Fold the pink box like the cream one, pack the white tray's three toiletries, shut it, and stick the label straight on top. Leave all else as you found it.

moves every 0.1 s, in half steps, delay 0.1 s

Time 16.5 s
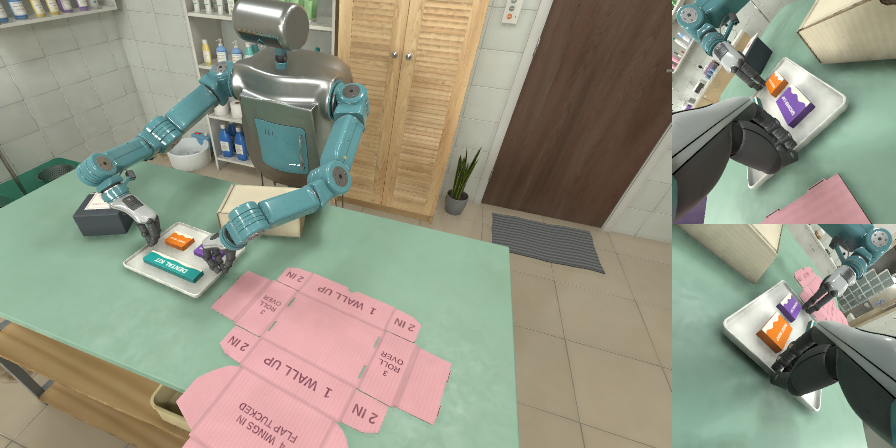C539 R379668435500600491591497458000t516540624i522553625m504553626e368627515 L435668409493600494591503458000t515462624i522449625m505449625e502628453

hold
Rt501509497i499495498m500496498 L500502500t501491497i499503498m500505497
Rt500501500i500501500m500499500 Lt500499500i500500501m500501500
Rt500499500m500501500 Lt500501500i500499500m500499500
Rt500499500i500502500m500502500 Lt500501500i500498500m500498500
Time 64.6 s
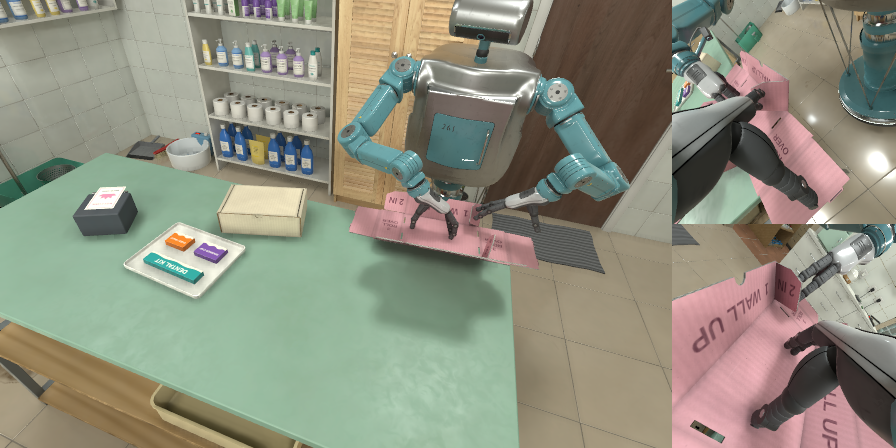C539 R581669455499600490595498470096t516491622i521606624m504606626e523632525 L641659449516599494591483463096t515513623i528349585m504347602e710634474

L539482512501486498500i499505508
Rt501502500 L518492505i499503504
hold
Rm501496500
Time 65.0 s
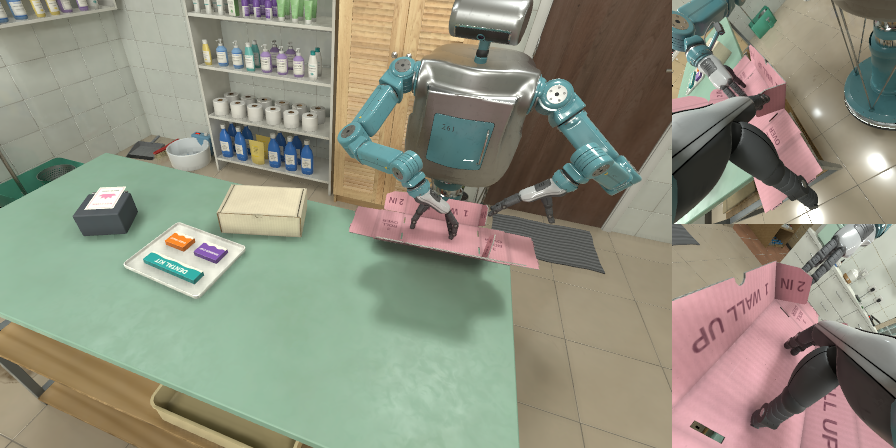C539 R581669455499600490595498470096t516491623i521606624m504606626e523632525 L649655452517598495595483474096t515513623i527355596m504347602e718632478

hold
L501500498
R496506503m501496501 L500498496i498511511m500522516
R486458504 L503486481500498500500i495538527m500544523
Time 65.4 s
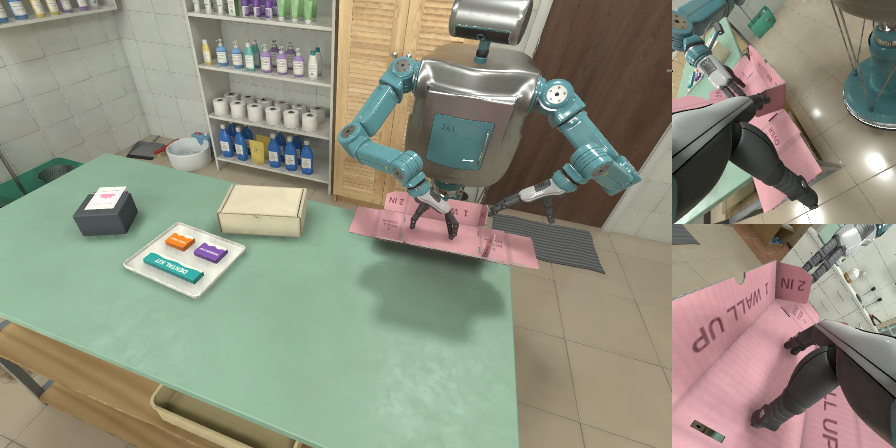C539 R581669455498600491595499470096t516491622i521606624m504607625e523632525 L649655452517598496595483473096t515513623i527357597m504347602e718632477

R476408505e474452490 L506472469500496500500m500535517
R468398508t499497501m500501500 L503466465499496502500i497524514m500523508
R459426512t499496501m499503500 L492470468499496502500m500510502
R444464515504504500500 L458476477500498504500
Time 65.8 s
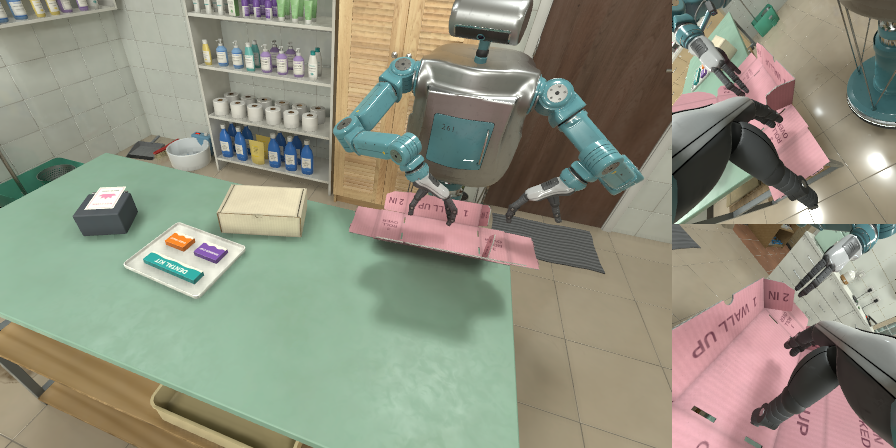C539 R576654456497600491595500470096t516491623i521606624m505603626e519624523 L650650447517599496595483475096t515513623i522392623m504387624e716629475

R429488518508510502500 L420478488499498511500
R411500524511516504500 L375480502495500518500
R400500527513520505500 L346480513493502521500
R395502529512518507500 L349484521496502520500
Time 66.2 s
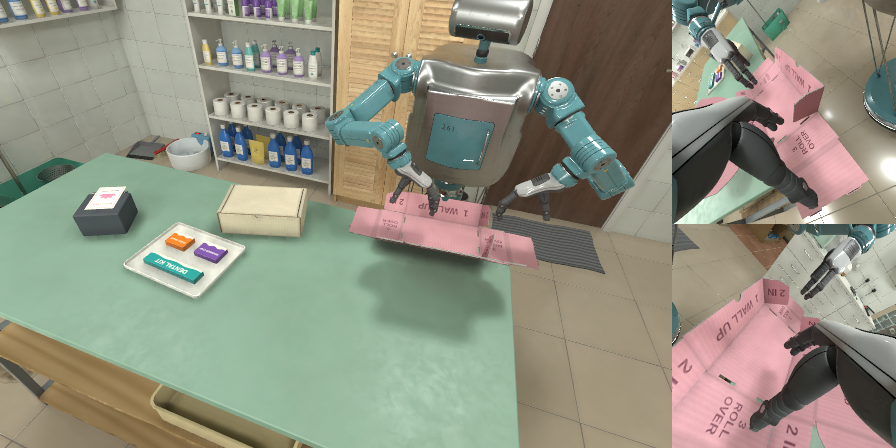C539 R561649460496600496593503464096t516488623i521606624m504606626e511621529 L633645444509599495597490477096t515513623i521394624m504393625e703631468

R394502526511514509500 L371492522496500516500
R397504521509510509500 L404502520497500510500
R398508510506508510500 L431512517
R396516497506506510500 L451526514
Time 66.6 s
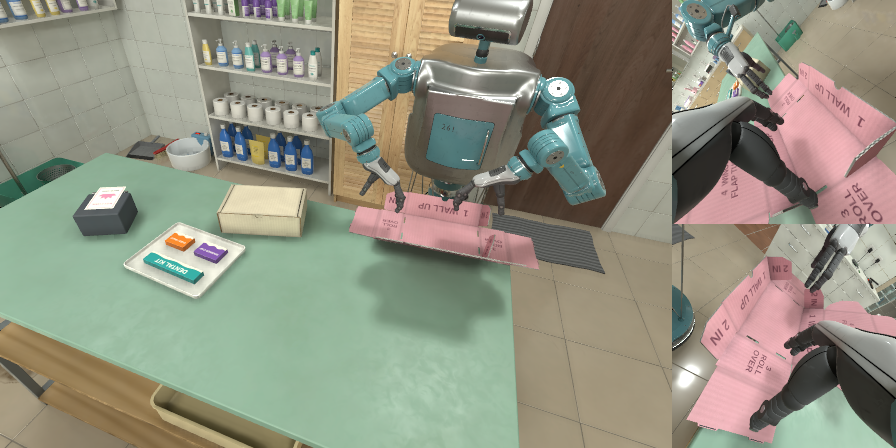C539 R538650466490599505588511454096t516488623i521606624m504606626e504618538 L605643448499600492597499476096t515513623i521394624m504393625e684633464

R393520486506504510500 L459538512
R391526478506502510500 L470550509
R397526475506500510500 L480552507
R436516483502500508500 L491536504
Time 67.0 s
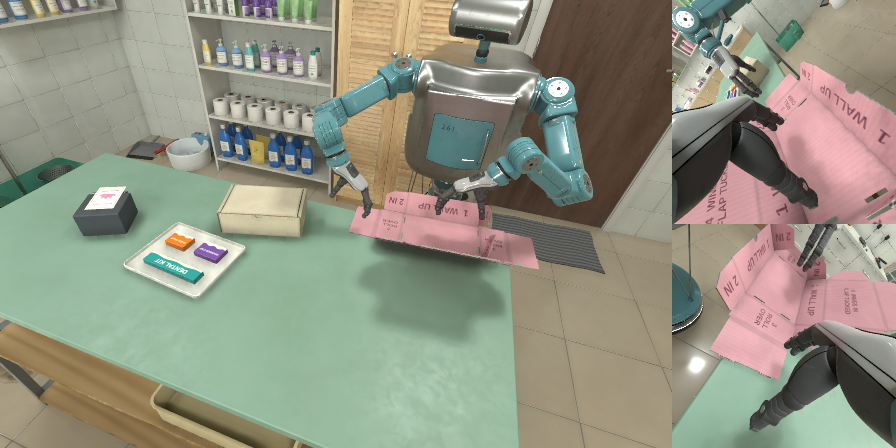C539 R515654463484598509586519452096t516488623i521606624m504606626e503615537 L596650450498600492597500476096t515513623i521394624m504393625e678636466

R479506493
hold
hold
hold
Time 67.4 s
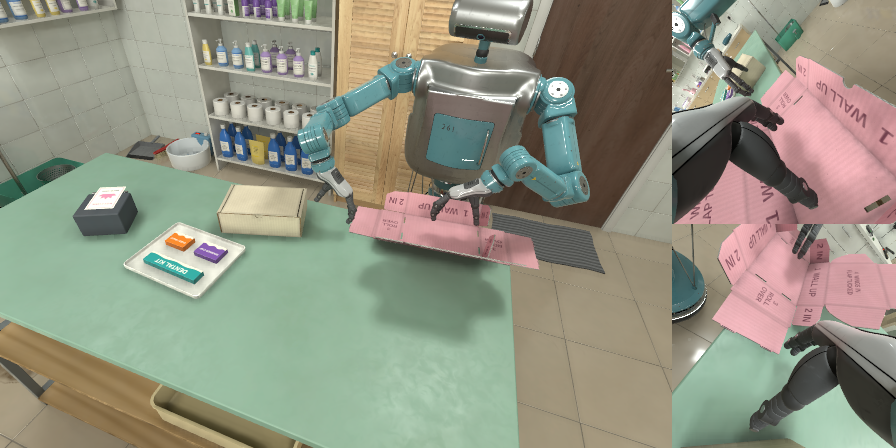C539 R506656461481598510585522452096t516488623i521606624m504606626e505613533 L594655451498600492597500476096t515513623i521394624m504393625e678638467

hold
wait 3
Ri502512495m500517496
Ri502509496m500522493
Ri503509496m501522492
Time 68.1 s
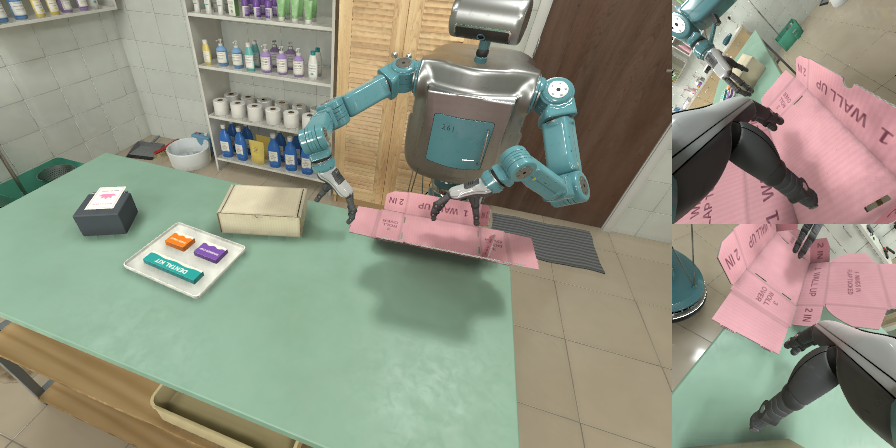C539 R506656461480598510585522452096t516488623i522608623m504610625e505613534 L594655451498600492597500476096t515513623i521394624m504393625e678638467

Ri502509495m501521489
Rm500517490
Ri501508495m500513491
Ri501508495m500510493
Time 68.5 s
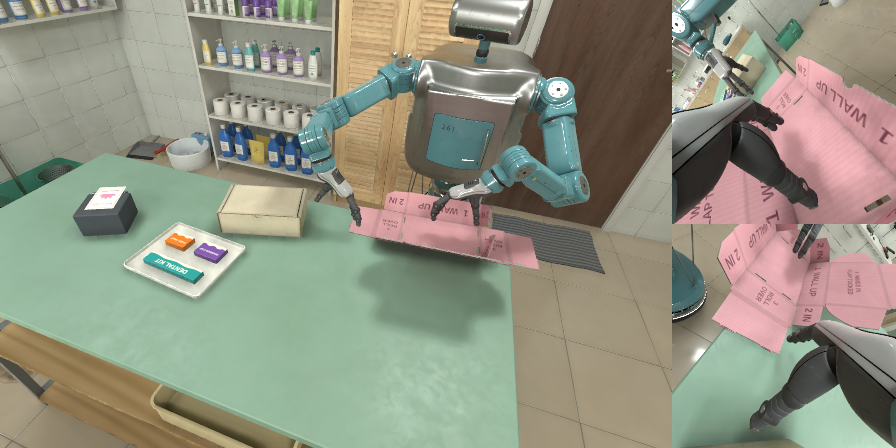C539 R506656461480598510585522452096t515488623i524618619m505640613e505613534 L595655450498600492597500476096t515513623i521394624m504393625e678638467

Ri501508494m500507494
Ri501508494m500506495
Ri501508494m500505496
hold
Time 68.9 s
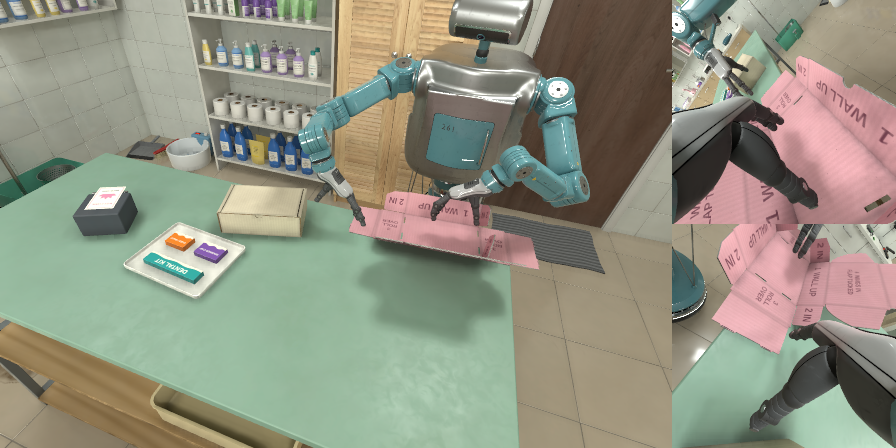C539 R506656461480598510585522452096t516488623i525625615m504650605e505613534 L595655450498600492597500476096t515513623i521394624m504393625e678638467

Ri500508494
R498502495502500501500i500507493 L500504500
R495514463503502502500i501507493 L500526500
R492528432503504504500i501508491m500500499 L500552500500498500500
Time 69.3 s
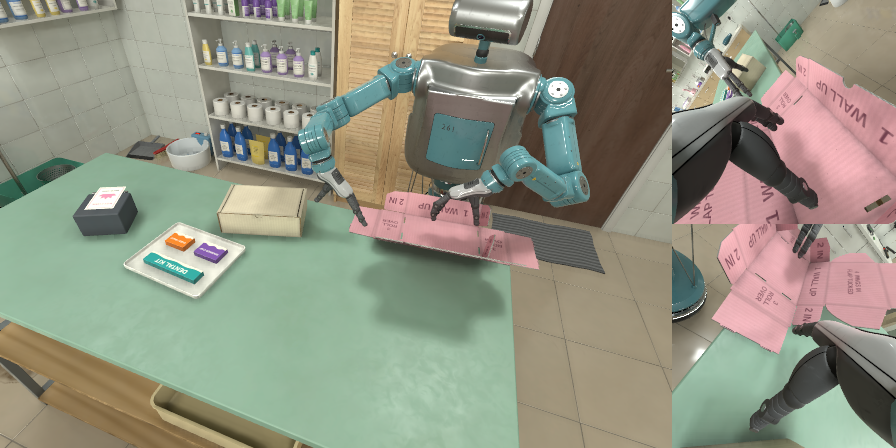C539 R506656461480597511585522452096t516488623i526633608m504654602e505613533 L594655451498600492597500476096t515513623i521394624m504393625e678638467

R500532429502504505500i501507492 L503558499
R509528448m500500499 L502548501
R518524471 L501536503
R528522483i500501499 L501528503
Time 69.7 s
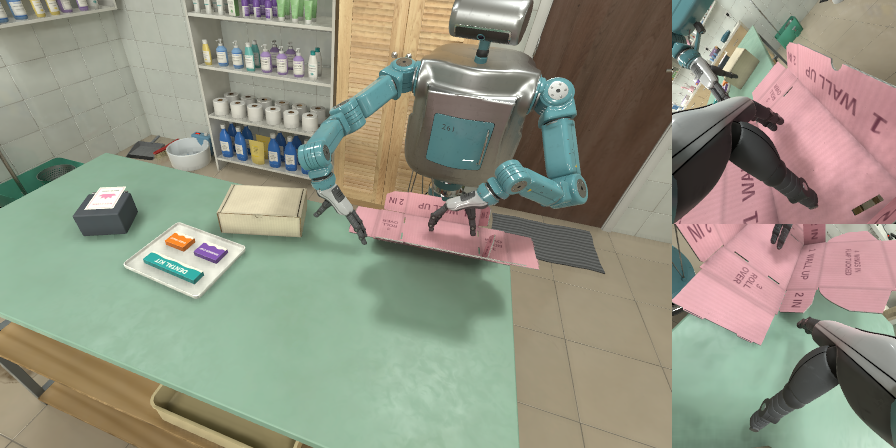C539 R506662448479597513583525450096t516488623i527642598m504654601e517608517 L595666451498600492597500477096t515513623i521394624m504393625e680642471

R536520488m500500501 L501522503
R541514488 L501514503
R527508492 L501514503
Lm500500501
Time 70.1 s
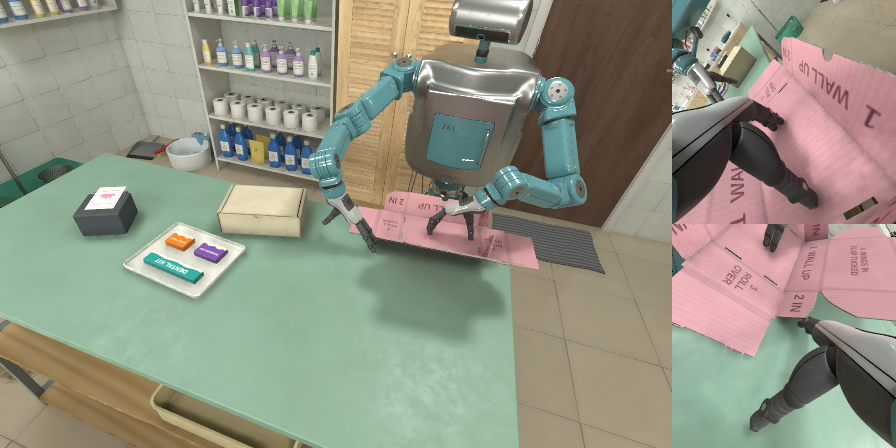C539 R514666445478597513583525450096t516488623i527643597m504654602e520611516 L595669451496600491597501477096t515513623i521394624m504394624e681644472

Lt501499500
Ri501500500
hold
Ri502501500
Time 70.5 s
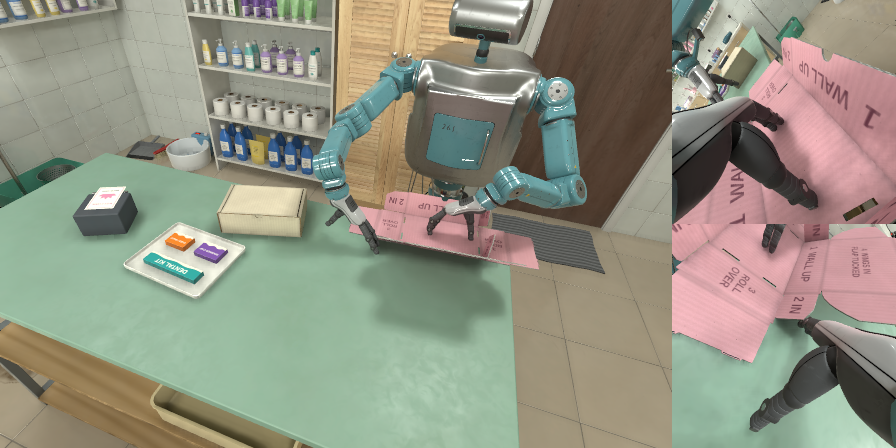C539 R515667445478597513583525450096t516488623i526643597m504654602e520611516 L595669451496600491597502477096t514513622i521394624m504394625e681644473

Lt502498501m501499501
R498502499 Lm501499502
Ri500499500
Ri499500500 Lt502498500
Ri498500499
Ri498500499 Lt501497500
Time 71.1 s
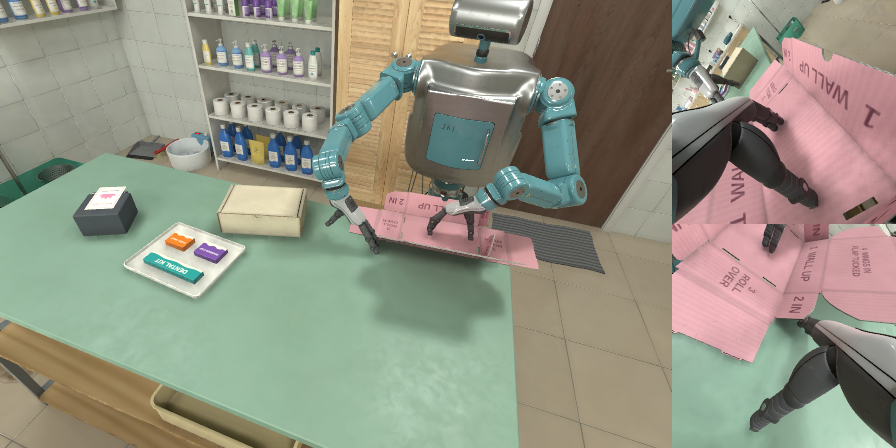C539 R515667445478597513583525450096t516488623i527643597m504654602e520611516 L595669451495599491597502477096t515512623i521394624m504394626e681644473

Ri500499500 Lt501497501m500499500
R501500507i501500500 Lt501496501
R504500534501498498500e458520547 Lt501495502
R507502561499496497500i502500502e436530574 Lt501494501
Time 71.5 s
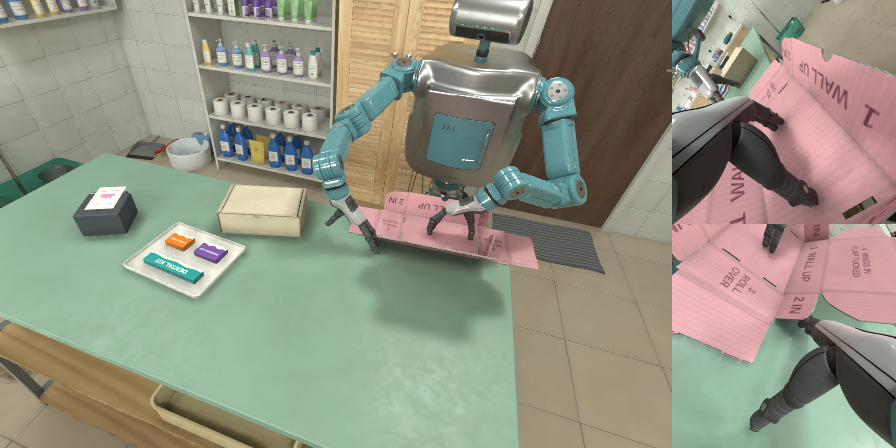C539 R515667445478597513583525450096t516488623i526643596m504654602e519612517 L595669451496600491597502477096t516512622i521394624m504393626e681644473

R511504570497494496500i502498504 Lt501494501
R514500561498496495500i503498503 Lt501495501
R519492547498498492500i503499501 Lt501497500
R525486537498498492500i502504495
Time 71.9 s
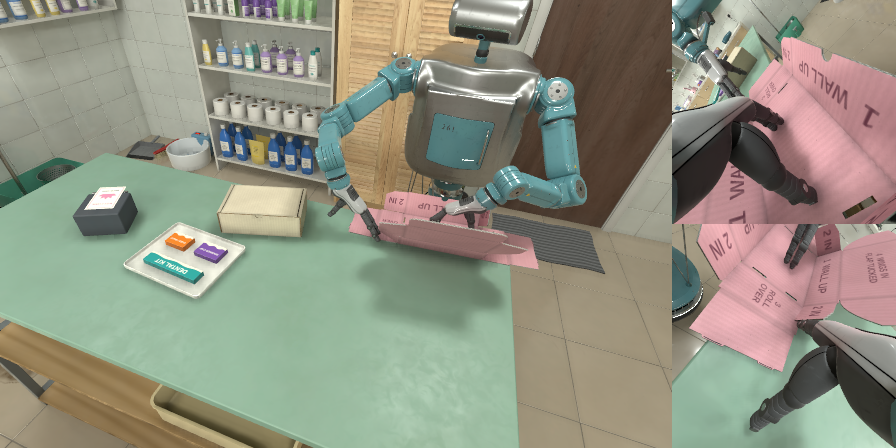C539 R517667459479597511585523452096t516488623i527642599m504654602e508618532 L595669451496600491597502477096t516510623i521394624m504393625e681644472

R531482526497498494500i501506492
R536480518497500494500i499506492 Lt501497501
R538482514i497506492
R537486511501504498500i498506492m500500499
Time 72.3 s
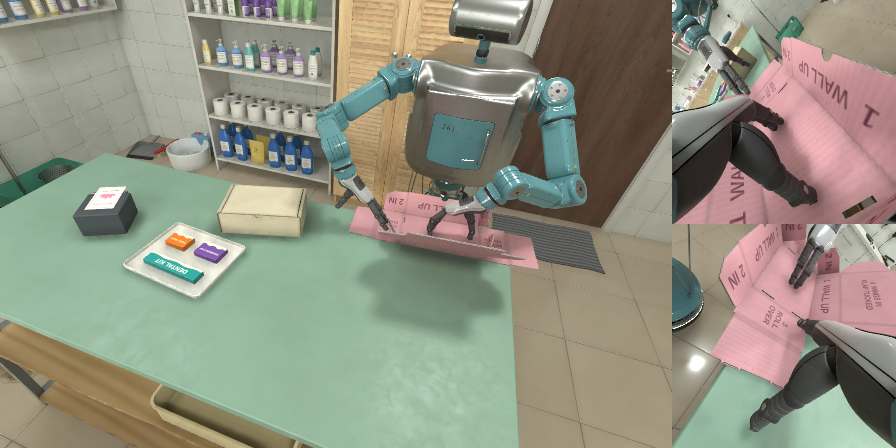C539 R524663465484598508586518452096t516488623i528644596m504653603e504620540 L595669451496600491597502477096t516510622i521394624m504393625e681644472

R539488508501508498500i500501498m501504494
R547492506501512498500i501497504m503506491
R562498500500520500500m504506491 Lm501500500
R574504495500528500500 Lt500497501
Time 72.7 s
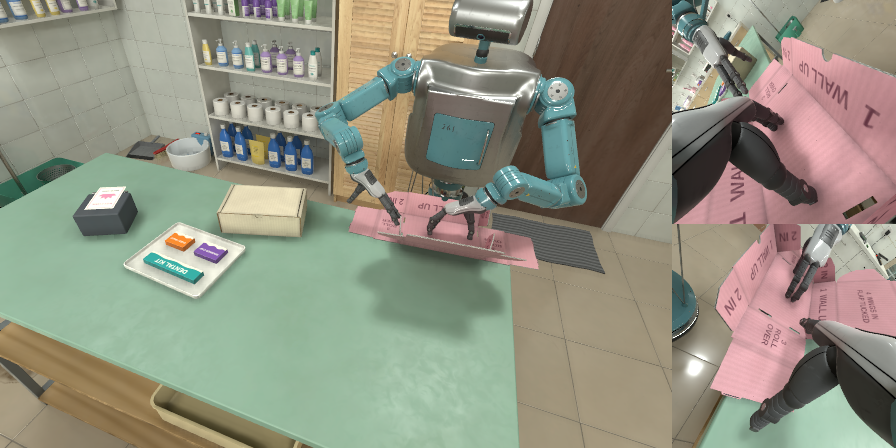C539 R533660468485598509583518447096t516488623i526645595m504655600e503621541 L595669451496600491597501477096t516510623i521394624m504393625e681644472

R571512484499528497500m502500501
R560520474499524497500m499496507
R544522474500522500500m497494509
R529520482500518500500m495490512 Lt500498500
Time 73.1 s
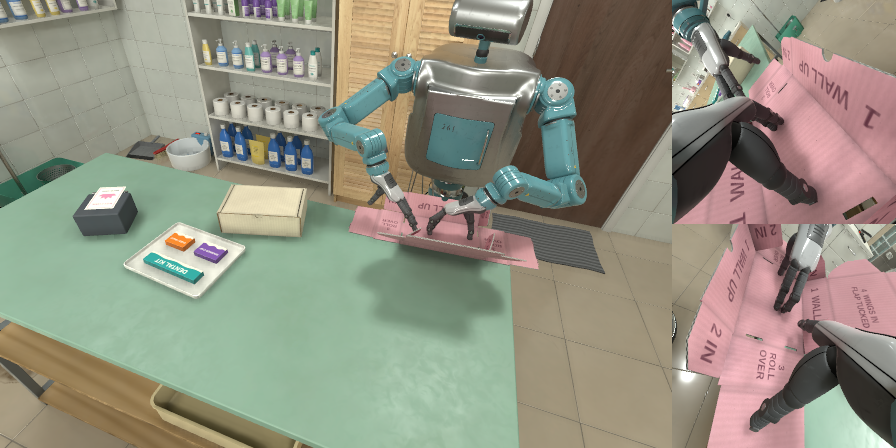C539 R547662465488599512571517432096t516488623i527644597m507656598e507624538 L595669451497600491597501477096t516510623i521394624m504393625e681644472

R506506494500506500500m494489511
R484488507500494500500m495496503
R469474515500488500500m498507492 Lt500497501m501501501
R459470516500484500500m502507492e475474516
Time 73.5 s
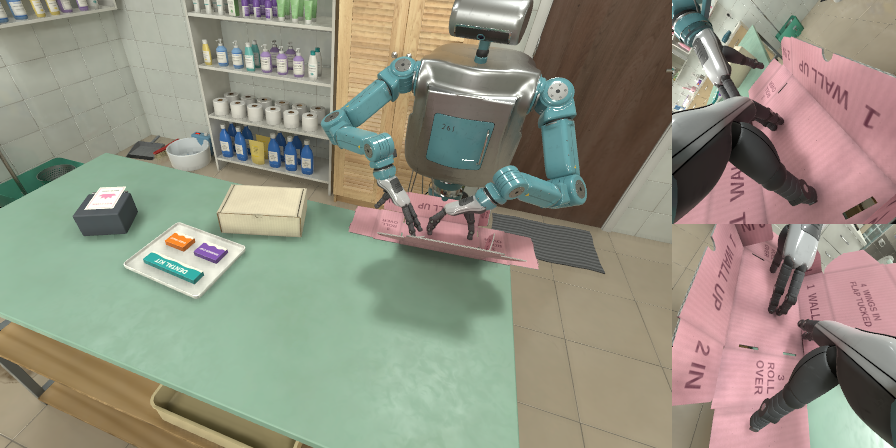C539 R550663464488599512567517428096t516488623i527644597m501645611e508625537 L595669451497600491597501477096t516510623i521394624m504393625e681644472

R450470507500482500500m506506491
R443472496500480500500m508506491
R440474489502480501500m503503497 Lt500497500
R438476496502482501500m499500501
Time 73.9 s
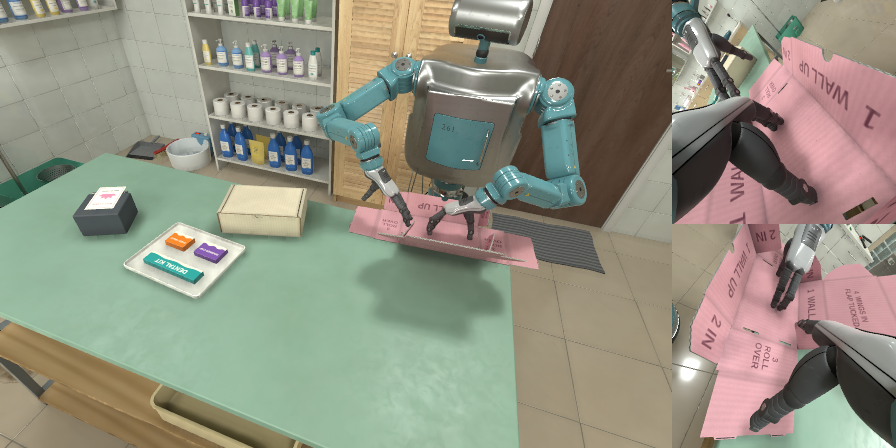C539 R539657465487599510576517437096t516488623i527644597m506654600e504620539 L594669451497600491597501477096t515510623i521394624m504394625e681644472

R450482529500484500500m497497504 Lm501501501
R460484567500486500500m498498503
R473488602500488500500t500499500
R483492621502490501500
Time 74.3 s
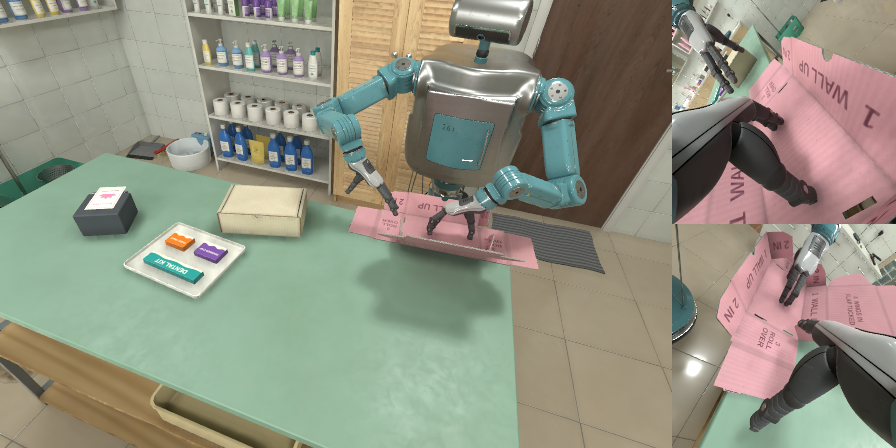C539 R528652471485599509583517447096t516488623i527644597m505654601e500617544 L595669451497600491597501477096t516510622i521394624m504393625e681644472

R492502633503492502500
R500512632503494502500
R505520615503496502500
R511534588503498502500 Lt500498501m500501502
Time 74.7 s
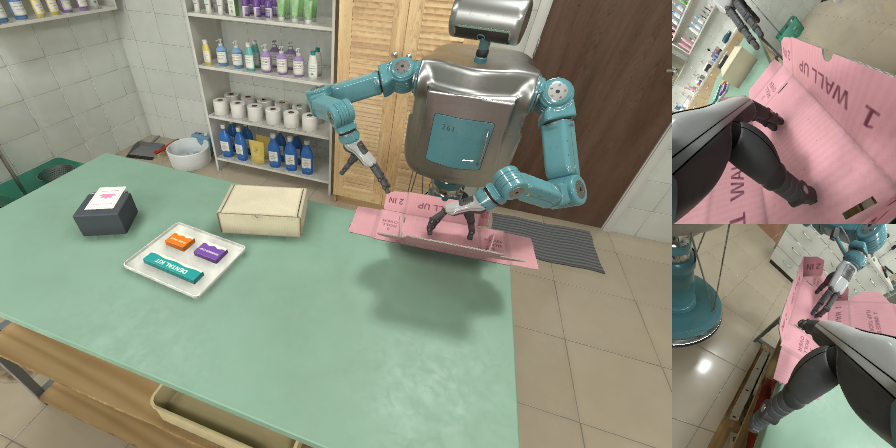C539 R526652499483598508586519453096t516487623i527644597m504654602e493613570 L595669451496600491597501477096t516510622i521394624m504393625e681644472

R527568542503498502500
R540590502e509532489
R526564469501500498500 Lt501498500m501501501e494506506
R498518451498500495500 Lm501501500
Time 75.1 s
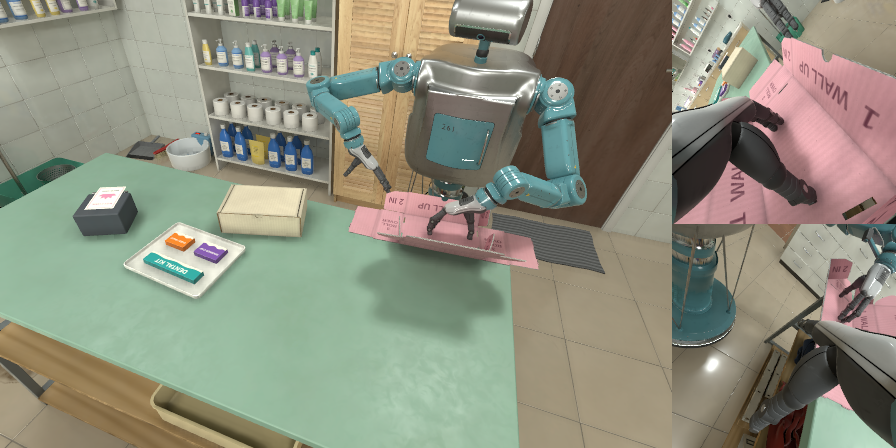C539 R531665510481598509587521454096t516487623i527644597m504654602e493612579 L595669451496600491597502477096t515510623i521394624m504394626e681644472

R481494432498498495500
R479486422497496496500
R494478424498490499500
R510474428500484500500m499500499
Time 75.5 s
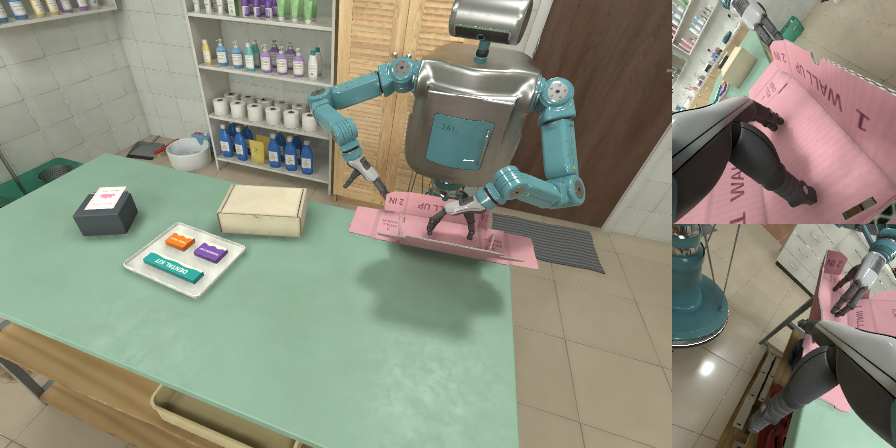C539 R529666496484598508588518456096t516487623i527644597m505653602e495618568 L595669451496600491597502477096t515510622i521394624m504393625e681645473

R525476434500478500500m497501498
R536482440498474499500m497502496
R545490447498470499500m496504494
R552500456500466500500m498506493
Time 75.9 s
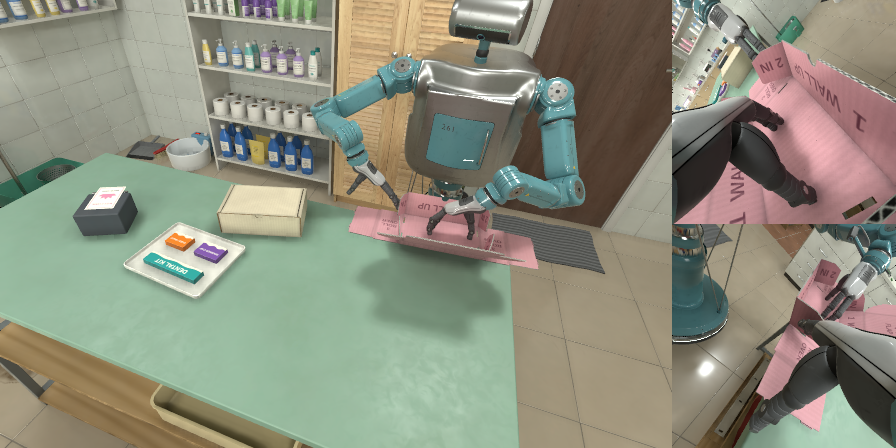C539 R534661482484599505594517470096t516487623i527644597m504652603e499621550 L594669451496600491597502477096t515510622i521394624m504393625e681645473

R552510467499464502500m500504496
R545514477499466502500m503499502
R527510488500478500500i500503496m504498504
Ri501506492m502498503
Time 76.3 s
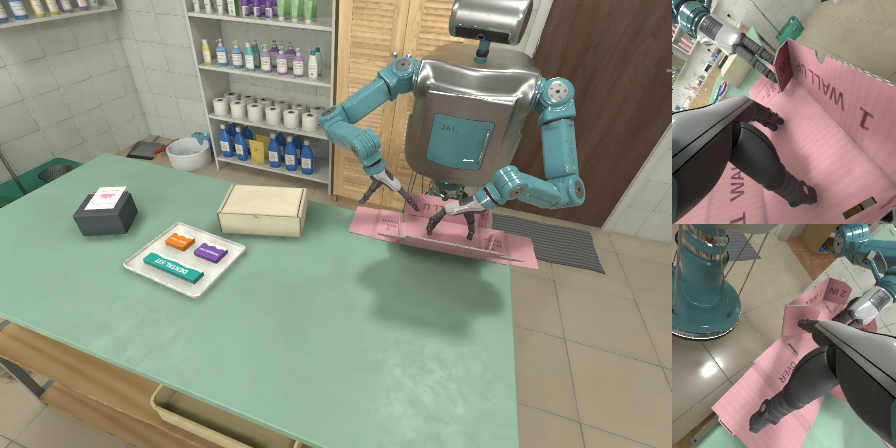C539 R545662475482598501598518495096t516487623i527644597m503656598e506623537 L594669451496600491597501477096t515509622i521394624m504393625e680645473

hold
Ri501505492m499499501
Ri502505491 Lm501502500
R507506495500490500500
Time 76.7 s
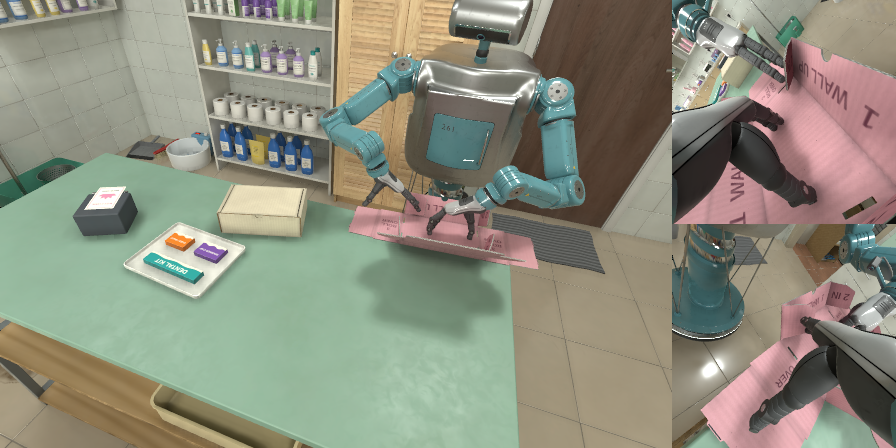C539 R546663474482598500598518499096t516487623i527648591m505654602e507623536 L594669451496600491597502477096t515509622i521394624m504393625e681645473

R515512490500478500500i502504493 Lt501498501
R497496498500496500500i502502495 Lm501502501
R466472516500528500500i501500499
R451462530500540500500i499496506e457480556
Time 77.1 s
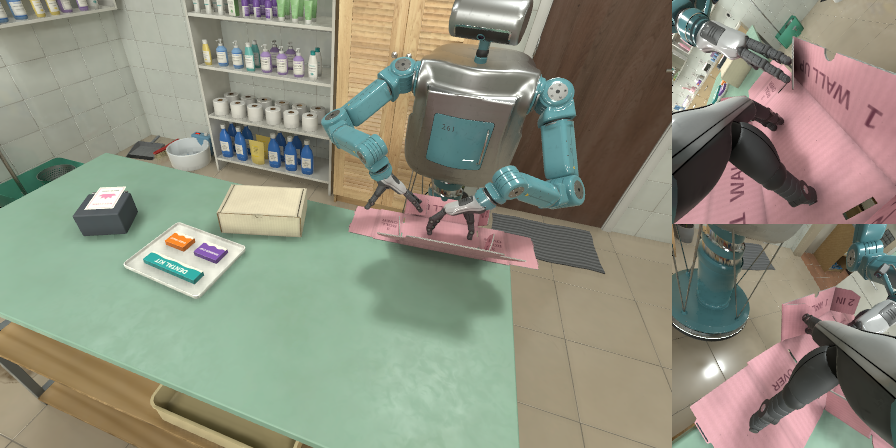C539 R547663473483598499598517505096t516487623i528652585m504654602e508623534 L594669451497600491597501477096t516510623i521394624m504393625e680645473

R455468537500536500500i498496507e460478560 Lt501498500
R460472539500528500500i499497504
R465478542500520500500i499498502
R477486529500510500500i500497503
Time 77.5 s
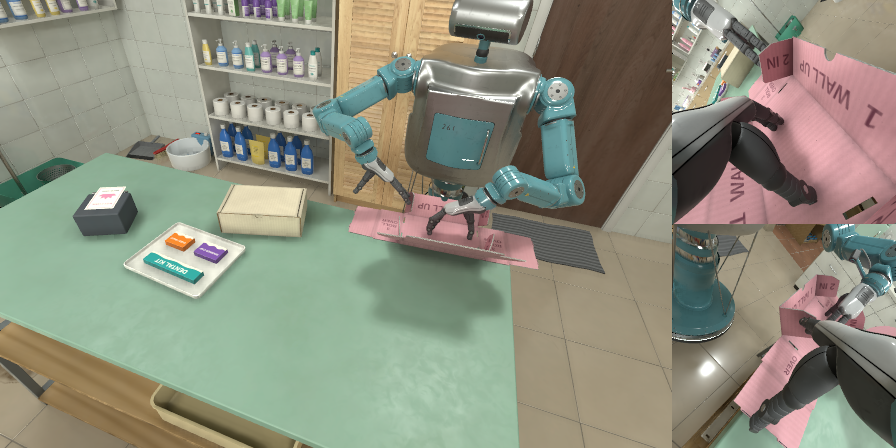C539 R537656481483598503596518479096t516487623i527646594m504653602e500619547 L594669451497600491597501477096t516509622i521394624m504393625e680645473

Lm501503502
hold
hold
hold
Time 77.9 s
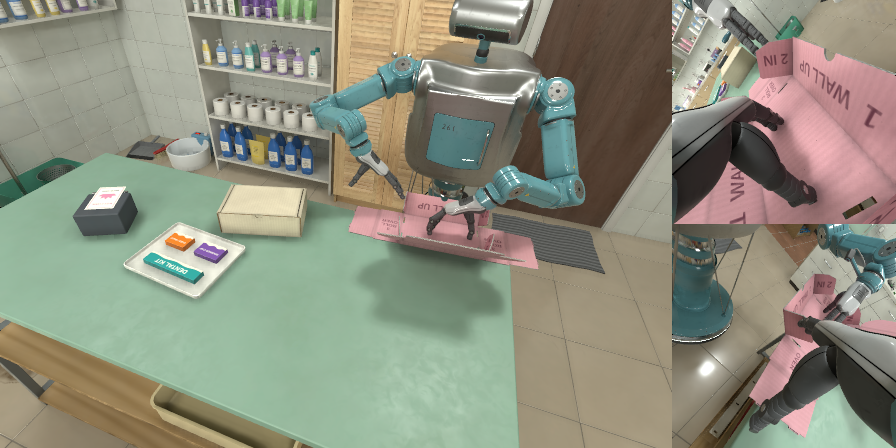C539 R534654485483598504595517475096t516487623i527643596m504653602e498618551 L594669451496600491597501477096t516509622i521394624m504393625e680645473

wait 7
Lm502503500
hold
hold
Lm501503501
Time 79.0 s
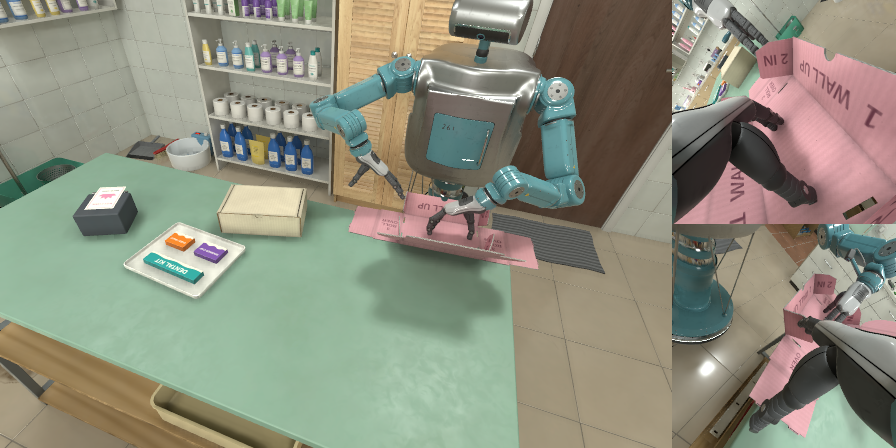C539 R534654485483598504595518475096t516487623i527643597m504653602e498618551 L594669451497600491597501477096t516510622i521394624m504393625e680645473

hold
hold
hold
hold
hold
hold
hold
Lm501504502
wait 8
R493474480500504500500t499506501i496470523m500458522
R487448461500506500500t499512501i494444529m500442523
R486448451500504500500t500513501i495449522m500450514 Lm501503501
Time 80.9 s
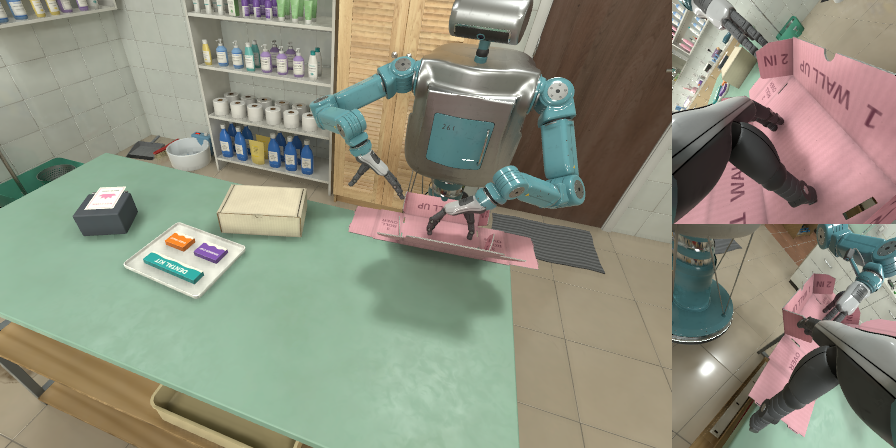C539 R534652483483598504595517474096t515489623i526637603m504644611e498617550 L594669451496600491597502477096t516510622i521394624m504394626e681645473

R491464447501504498500t500511500i498468507m500477502
R512482429499502493500t500506500i499484501m500490500
R538494411495498488500t500502499i500487501m500490501
R568498394492496482500t500504499i500488500m500488500
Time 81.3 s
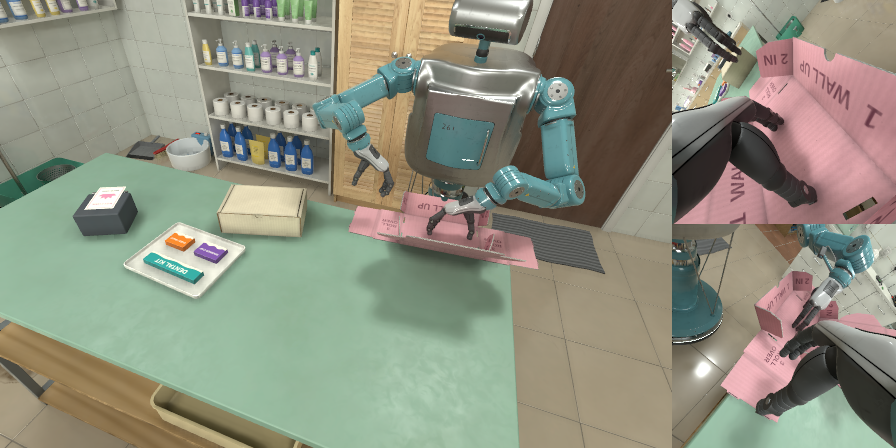C539 R533644471486599505595515471070t515504626i521584625m504594625e502614538 L594669451496600491597502477096t516509622i521394624m504394626e681645473

R589500389490496476500t500508500i500488500m500488500
R585500405491496479500t500509500i500494500m500488500
R563502432493498484500t500510500i500495500m500488500 Lm501503500
R534518464493500492500t500510500m500488500
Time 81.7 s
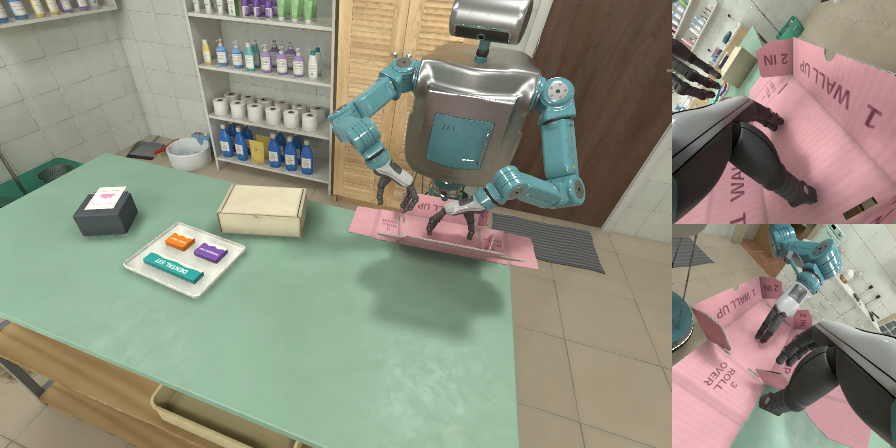C539 R548643452499600500596501474052t515509625i521571625m504581625e517614520 L594669451496600491597502477096t516509622i521394624m504394626e680645473

R512536486t500511500m500495500
R501552498t500503500i500499500m500499500
R498558499t501509498i500493498m500496499
R498554499t500502500i500499500m500498500e501518507
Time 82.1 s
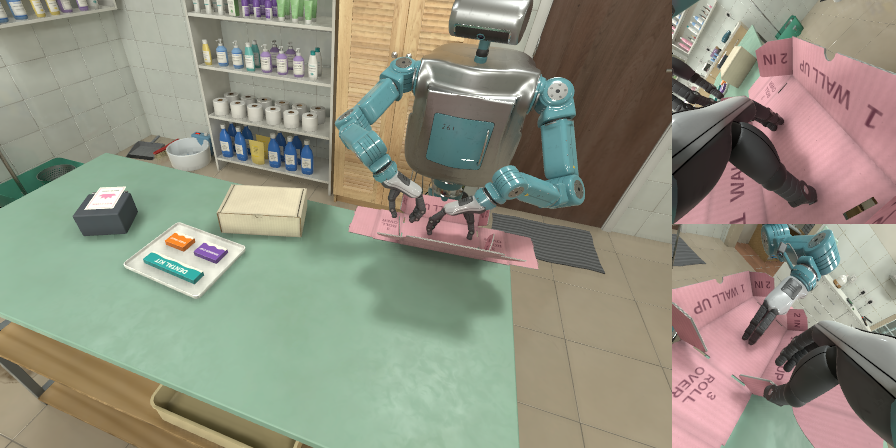C539 R555650445505600497596495474032t515522625i521567625m504570625e521617518 L594669451497600491597501477096t516509622i521394624m504394625e680645473

R501544498t500506499i500498500
R498536499t501518495i499491497m500495498 Lm501503502
R500530500t500501500i500501500m500499500
R500518500i500505501m500501500
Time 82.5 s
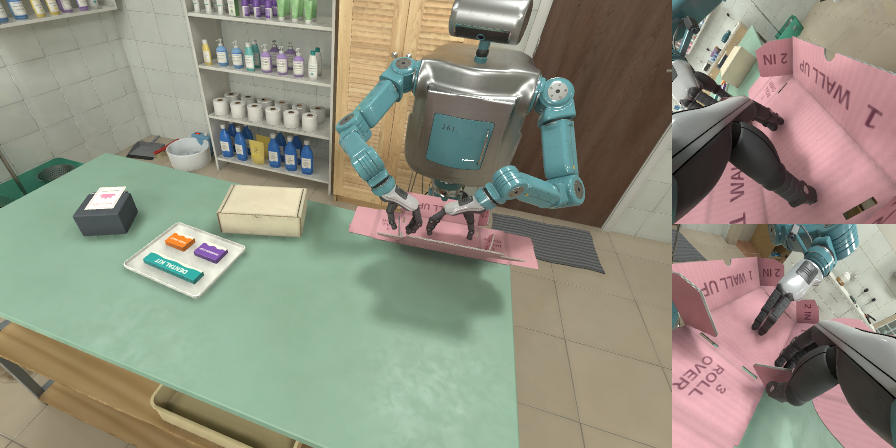C539 R555660445504600497596495474019t516530623i521562624m504566625e521620519 L594669451497600491597501477096t516509622i521394624m504394625e680645473

Rm500503501
R498502499
hold
Rt500502500i500499500m500499500
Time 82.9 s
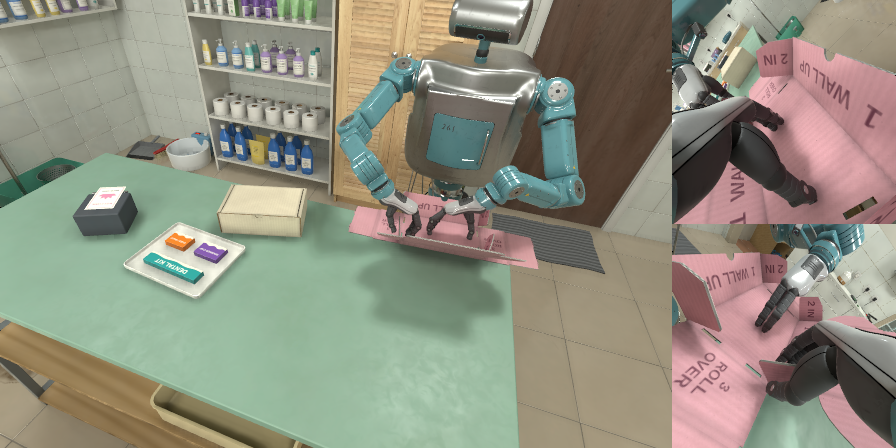C539 R555662445504600497596495474025t515527624i521567625m504567625e522621519 L594669451496600491597502477096t516509622i521394624m504394625e680645473

Rt500505500i500495500m500496500 Lt500498500
hold
Rt500504500i500495500m500496500
Rt500503500i500495500m500496500
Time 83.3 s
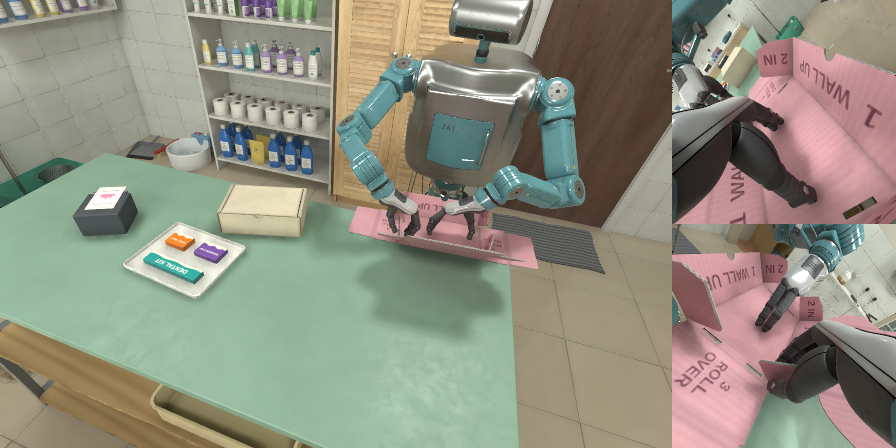C539 R555662445504600497596495474017t516531624i521562625m504564625e522621519 L594669451496600491597502477096t516509622i521394624m504393625e680645473

Rt500503500i500495500m500496500
Rt500503500i500495500m500496500
Rt499503500i500495500m500496500
Rt499504500i500495500m500496500 Lm501504501
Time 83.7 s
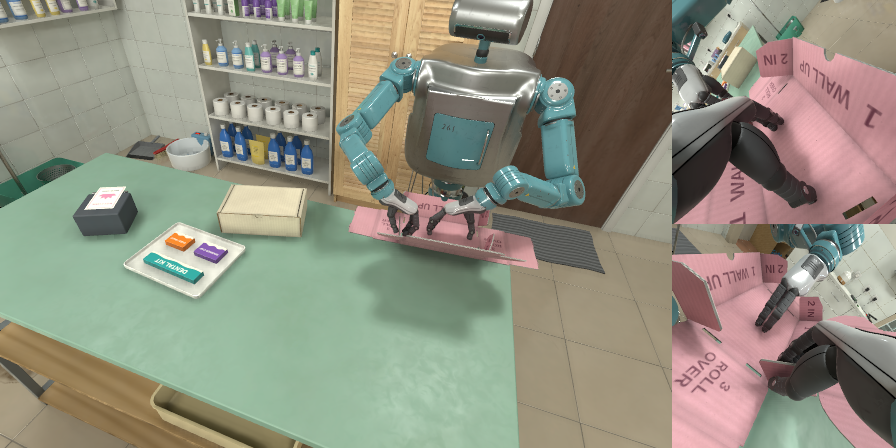C539 R555662445504600497596495474009t516534624i521557626m504559625e522621519 L594669451496600491597502477096t516509622i521394624m504393625e681645473

Rt500504500i500494500m500495500
Rt500504500m500495500
Rt500501500m500495500
Rt501511496i499491496m500498498
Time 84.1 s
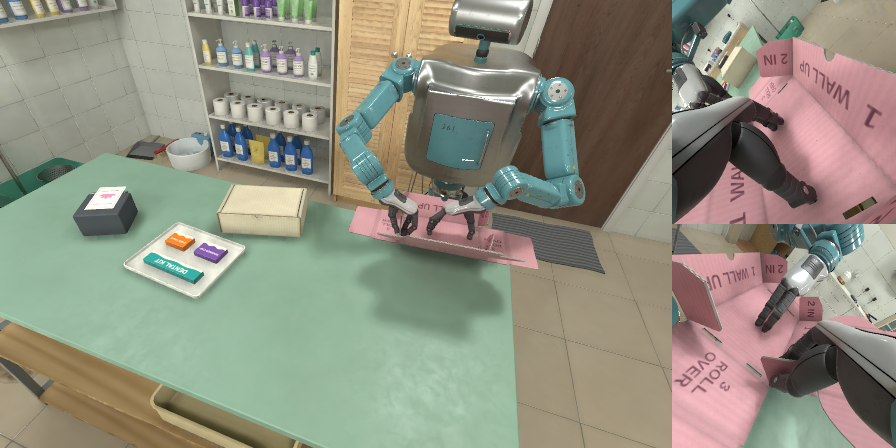C539 R555662445504600497596495474001t515537625i521552626m504553625e522621519 L594669451496600491597502477096t516509622i521394624m504393625e680645473

Rt503527488i498481491m500494496
Rt506539478i497474485m501489493
Rt506538478i497473485
Rt506538478m501489494
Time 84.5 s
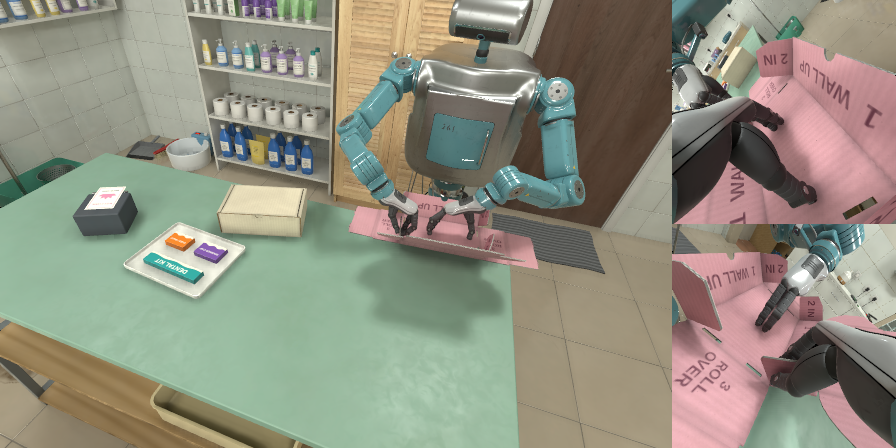C539 R555662445504600497596495474000t515539624i521550625m504552624e522621519 L594669451496600491597502477096t516509622i521394624m504394625e680645473

hold
Ri496472484
R502500501497500501500m498489494
R502502505492500502500
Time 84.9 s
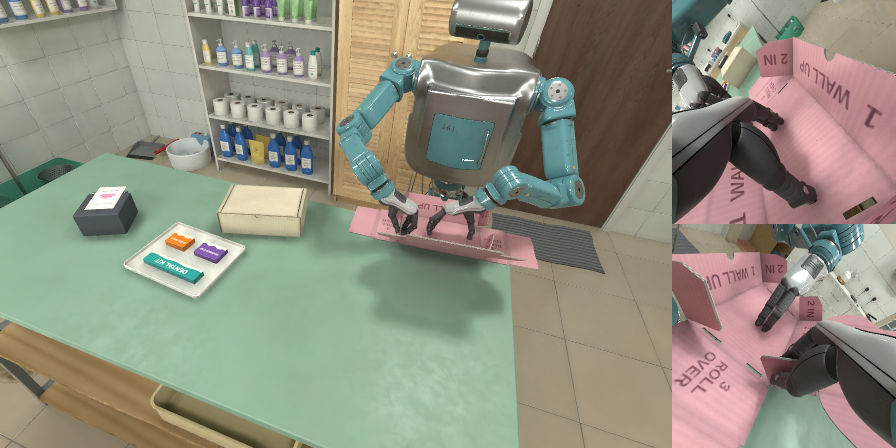C539 R555662445504600496596495474000t516539624i522550626m507552624e522621519 L594669451496600491597502477096t516509622i521394624m504393625e680645473

R503504511486500504500
R503506515481500505500
R504510521476502507500
R505516524471502507500 L503512502
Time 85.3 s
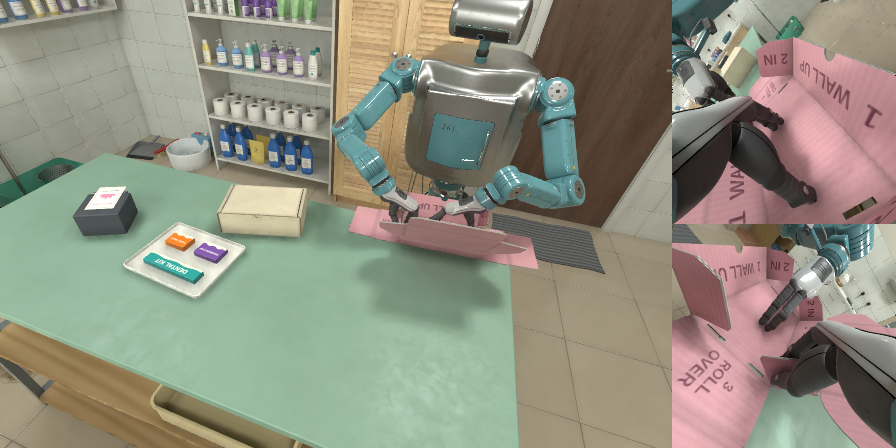C539 R556663447501599484596495474000t515539624i522550625m504552624e518625525 L594669451496600491597502477096t516509622i521394624m504393625e680645473

R506518522473500508500 L512490500
R504520518477500508500 L521458500
R504520514483500506500 L530422499t500502501m500501500
R503522511489500503500 L539406503t500504501m499498499
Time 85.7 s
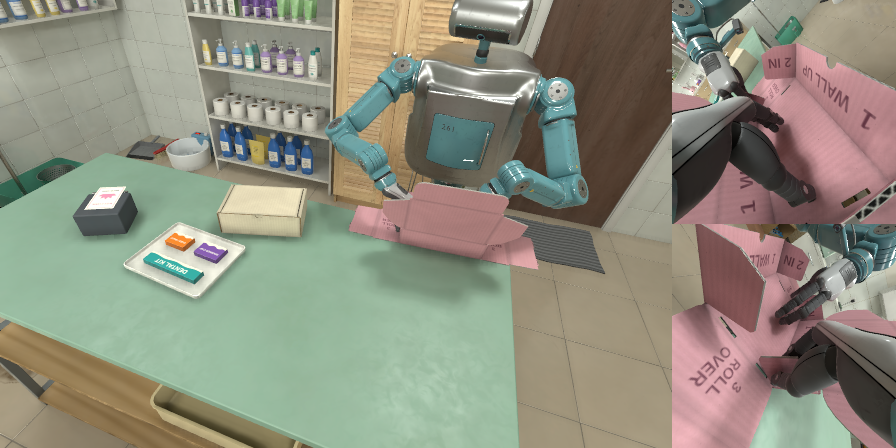C539 R556664450496594466596495474000t515539624i521550625m504552624e512631536 L597665451497600491597501477096t516508622i521394624m505397626e682643472

R501524507495500502500 L555418521501500503500m499497499
R500526504 L568438547502502508500t500502500
R499528502 L572458572503504511500
R497528501m501491496 L567472585503506515500
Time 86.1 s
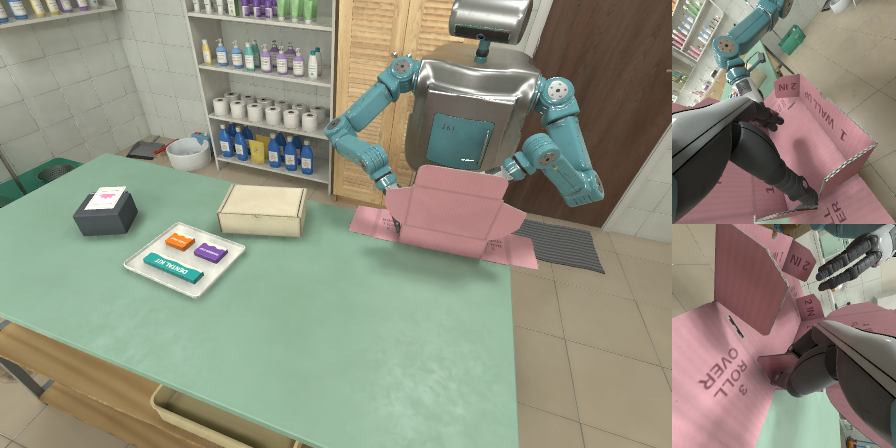C539 R557666451495591459597494475000t515539623i521550626m504551623e511633540 L610647458493599491597505476096t515512623i521394624m504394625e690639469

L549496584503506515500
L526520572502506513500e552530554
L507542550499506511500e533534555
L497556530498504508500
